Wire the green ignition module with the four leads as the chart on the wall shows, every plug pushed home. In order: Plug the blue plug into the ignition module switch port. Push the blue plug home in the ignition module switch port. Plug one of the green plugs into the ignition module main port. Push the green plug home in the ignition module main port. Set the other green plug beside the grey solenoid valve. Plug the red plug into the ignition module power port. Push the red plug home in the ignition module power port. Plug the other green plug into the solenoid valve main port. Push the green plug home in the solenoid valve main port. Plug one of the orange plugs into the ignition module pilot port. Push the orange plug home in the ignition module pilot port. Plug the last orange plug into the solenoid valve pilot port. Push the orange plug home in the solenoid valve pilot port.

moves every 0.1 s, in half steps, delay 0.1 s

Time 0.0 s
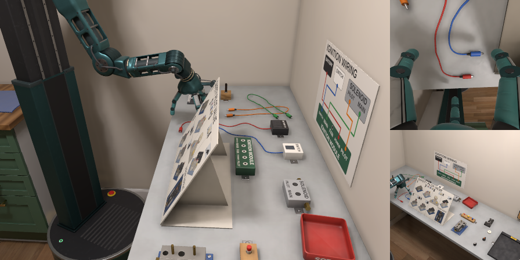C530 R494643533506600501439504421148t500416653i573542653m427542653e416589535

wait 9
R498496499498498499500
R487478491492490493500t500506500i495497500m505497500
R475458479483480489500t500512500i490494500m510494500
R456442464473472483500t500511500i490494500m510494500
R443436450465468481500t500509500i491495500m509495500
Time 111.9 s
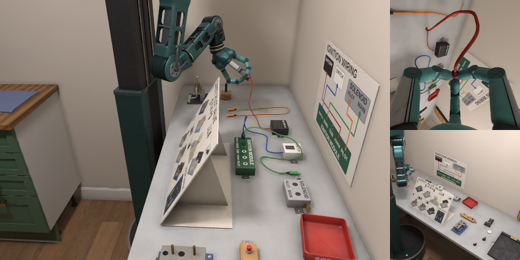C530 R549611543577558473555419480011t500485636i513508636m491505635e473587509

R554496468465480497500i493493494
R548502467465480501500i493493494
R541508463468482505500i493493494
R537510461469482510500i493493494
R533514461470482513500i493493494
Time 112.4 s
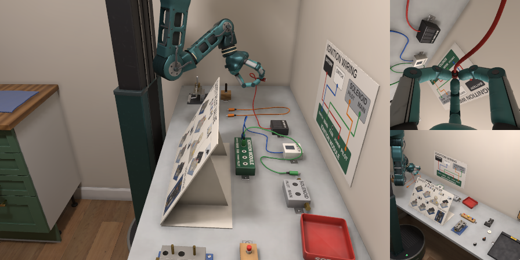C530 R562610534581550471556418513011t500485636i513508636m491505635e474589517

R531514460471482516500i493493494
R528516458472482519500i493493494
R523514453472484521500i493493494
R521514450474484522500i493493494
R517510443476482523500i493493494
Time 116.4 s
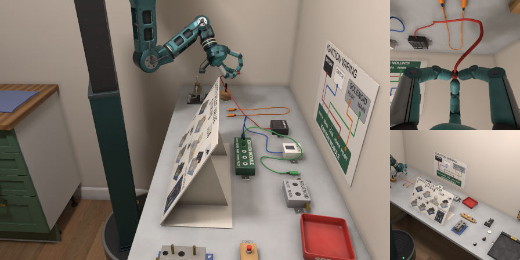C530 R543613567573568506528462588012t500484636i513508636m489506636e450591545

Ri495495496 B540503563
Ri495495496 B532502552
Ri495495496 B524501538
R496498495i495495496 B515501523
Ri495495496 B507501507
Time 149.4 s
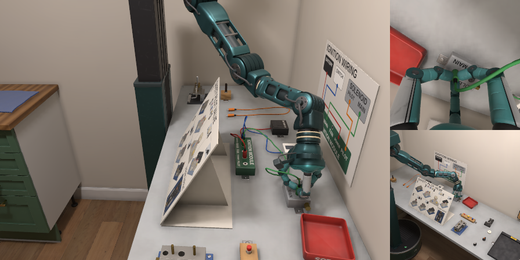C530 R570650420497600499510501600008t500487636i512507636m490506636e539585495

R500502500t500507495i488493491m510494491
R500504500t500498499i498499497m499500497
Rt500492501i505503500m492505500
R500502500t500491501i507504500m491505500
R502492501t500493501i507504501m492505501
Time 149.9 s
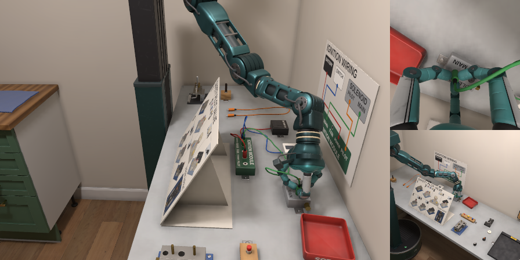C530 R570650420497600499510502600016t500482636i514508636m487508635e539585495

R500480500t500498500i504502501m496502501
R500460500i501500501
R500442500
R500422500i499500500m501500500
R499416502
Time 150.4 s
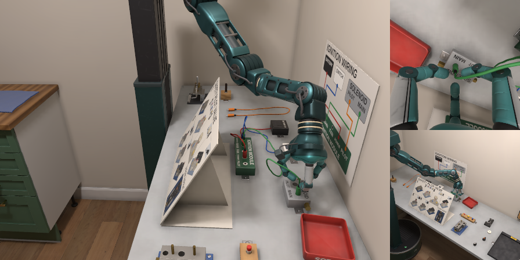C530 R570641420497600499510502600027t500479636i519511637m481511637e539586495

R500442500
hold
hold
hold
R500500500
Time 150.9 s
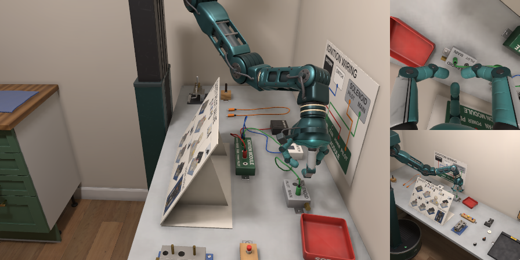C530 R570631420497600499510502600026t500479636i519511637m482511636e540585494

hold
R499492502
R500480500e500484500
R500464500e500466500
R500450500e501454498
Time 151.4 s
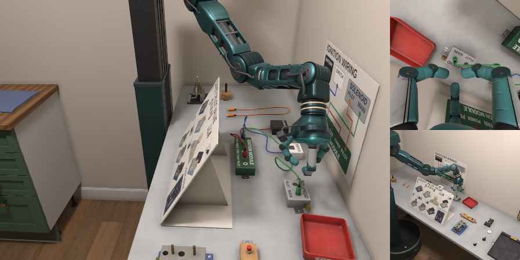C530 R570629420497600499510502600026t500479636i519511637m482511636e540584494

R499446502e501454498
R499448502e501454498
R500454500e500454500
R500454500e500454500
R500456500e500454500
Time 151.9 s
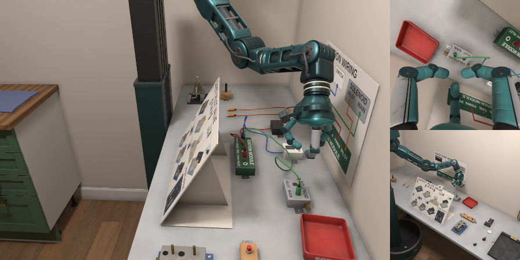C530 R570616420497600499510501600026t500479636i519511637m482511636e540572494

R500454500e500454500
R500456500e500454500
R500456500e500454500
R500454500e500454500
R500460500e500456500
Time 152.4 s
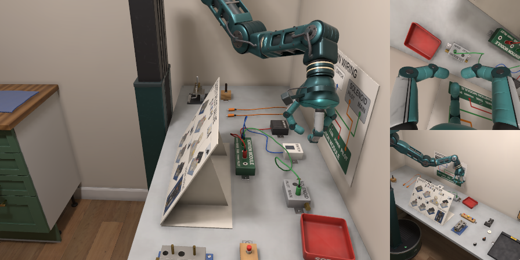C530 R570604420497600499510501600026t500479636i519511637m482511636e540560494

R500472500e499462502
R499488502
R499496502
hold
hold
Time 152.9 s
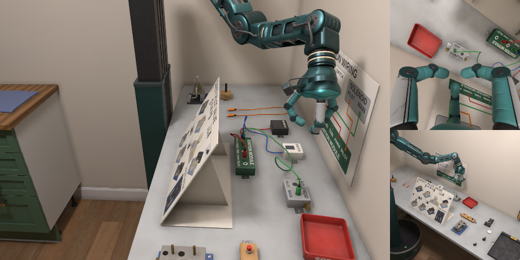C530 R570599420497600499510501600026t500479636i519511637m482511636e540553494

hold
R502506513501514494500
R505514528503528486500
R507520541503540481500
R510520544502548476500
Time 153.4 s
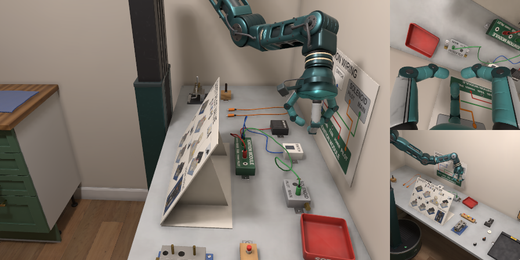C530 R571601424504600500522499597026t500479636i519511637m482511636e539555496

R512520545500554475500
R511520542500554475500
R510516540500554475500
R508514536498554474500
R507512533497554473500
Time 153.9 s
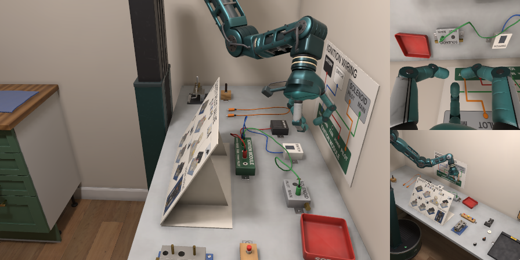C530 R574606434525597493564490577026t500479636i519511637m482511636e536566504

R506510531496554475500
R505506528494554474500
R505504528494554474500
R503502527492552473500
R504500525491552475500
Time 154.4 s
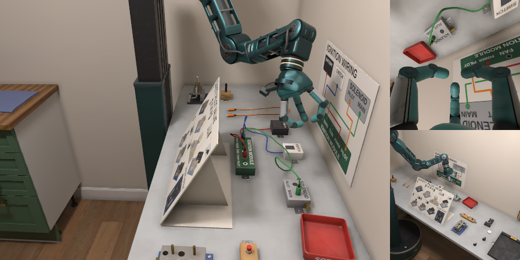C530 R576607442538588472588474540026t500479636i519511637m482511636e533574514

R503498524490552472500
R504496525489552471500
R505496528490552469500
R508494532490550469500
R510496535491548466500
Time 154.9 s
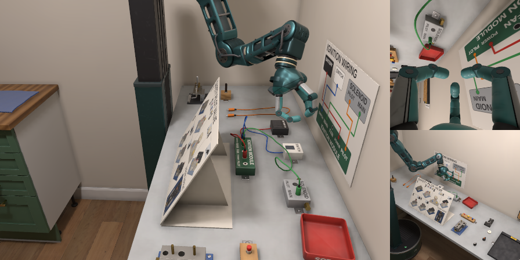C530 R577606448540573445588453501026t500479636i519511637m482511636e530581524

R513498539492548464500
R516502545495548463500
R521506553498546462500
R525514562503546461500
R525522571508546461500
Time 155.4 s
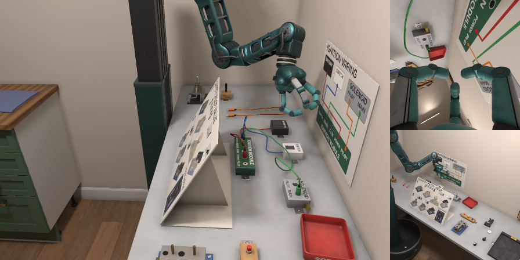C530 R581606459533558426563428471026t500479636i519511637m482511636e527585535

R524532581514544462500
R521540591519544465500
R514546599525542471500
R506548601529540477500
R500548600529536484500
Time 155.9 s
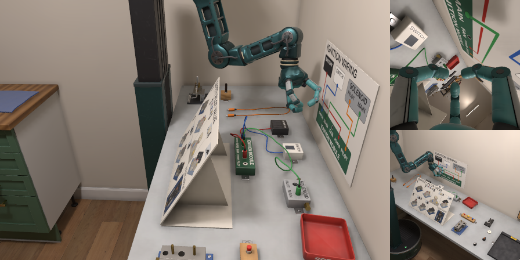C530 R586616482521562424522422442026t500479636i519511637m482511636e523588544

R494548599531534490500
R488548601531534494500
R481546601530532498500
R477544601530530503500
R470540600529530505500
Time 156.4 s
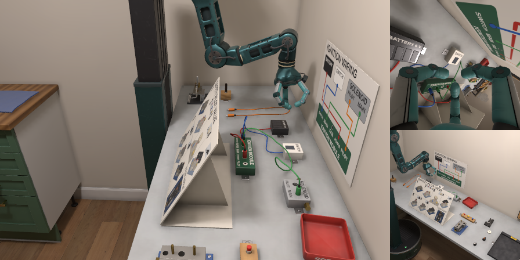C530 R583628508504579439497439421026t500479636i519511637m482511636e520589550

R466536600529528509500
R462532598527526513500
R458528598528526515500
R452526597526526519500
R447522596525526521500
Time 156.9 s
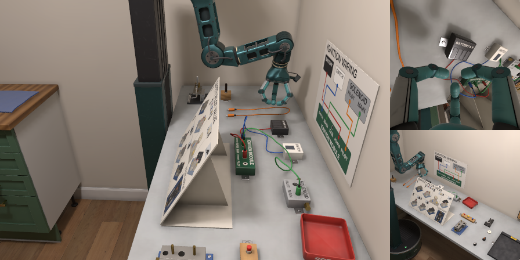C530 R572637535483590461481458411026t500479636i519511637m482511636e516590553

R444518595523524524500
R438514592521524528500
R436512588520522529500
R438510580519520528500
R442510569515518527500
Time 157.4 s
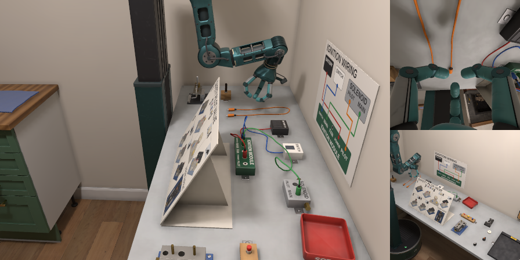C530 R556641560456588484471469410026t500479636i519511637m482511636e511591555

R453514549511514522500
R464516533507508515500
R480512516505504507500
hold
hold
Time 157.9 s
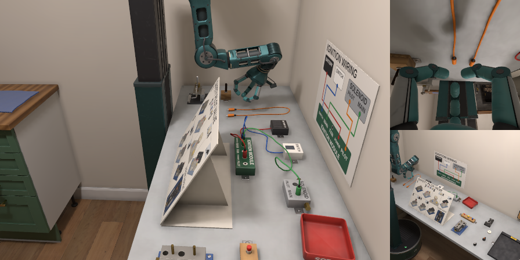C530 R546644570443582494468471410026t500479636i519511637m482511636e508591556

R500500500
R497504501
R484520500
R469540499
R460550498502498501500
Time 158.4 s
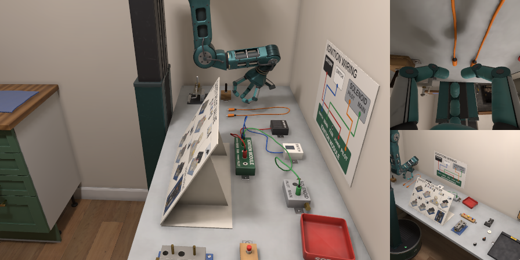C530 R544647570443582494467471410026t500479636i519511637m482511636e506591556

R461550497
R470542497
R479532497
R485522499
R489514499
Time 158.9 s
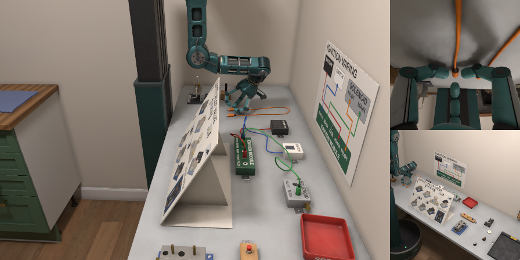C530 R537657569443582494468472410026t500479636i519511637m482511636e500591555

R494508499
hold
hold
Rt500505500i496498500m504498500
hold
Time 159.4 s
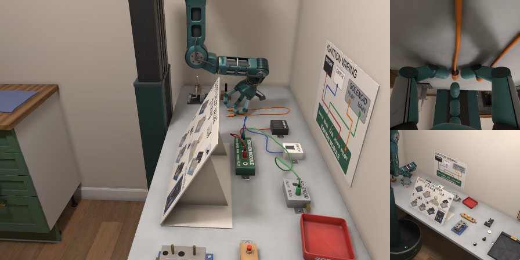C530 R536659569443582494468472410025t500479636i518510636m482510636e499591555

R497506501i496498500m504498500
R497504501t500504500i496498500m504498500
Rm504498500
Rt500499500i501500501m504497500
Rt500500499i499500499m501499499
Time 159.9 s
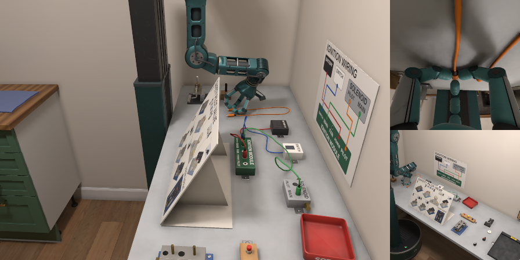C530 R536659569443582494468472410014t500485637i514508636m487507637e499591555

Rt500502498i496498498m503498498
Rt500504498i495497497m504498497
R497504501
hold
Rt500504497i495497496
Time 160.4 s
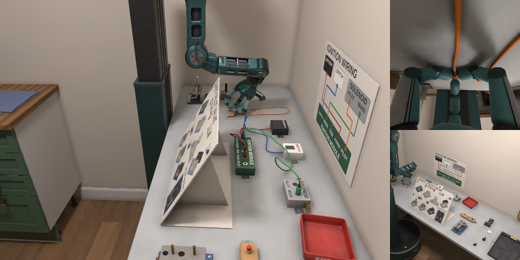C530 R536659569443582494468471410012t500484636i513508636m490506634e499591555

Rt500505497i494496496
Rm502499500
hold
hold
hold
